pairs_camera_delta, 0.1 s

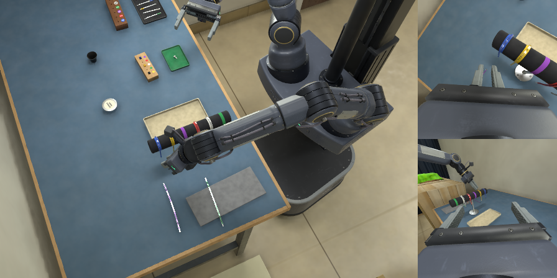R -53 -369 1511, -36 86 -38, -93 -34 11, 110. L -126 70 1367, -53 23 81, 54 -64 54, 18. Camera 1402, 2 -46 -89

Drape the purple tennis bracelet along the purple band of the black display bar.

R: position x=+0 y=+0 z=+0 rotation rx=+0.0 ry=-0.1 rz=+0.0 | L: position x=+8 y=+36 z=+29 rotation rx=+5.5 ry=-0.4 rz=-1.6
